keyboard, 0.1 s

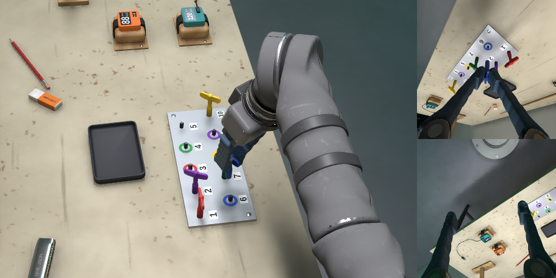R 231 643 1049, 0 100 0, -30 0 -95, 124. L 70 777 718, -23 94 26, -76 -1 -65, 6. Camera 1678, 3 72 70, 100 -5 0

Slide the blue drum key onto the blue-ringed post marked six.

L> f3 x6
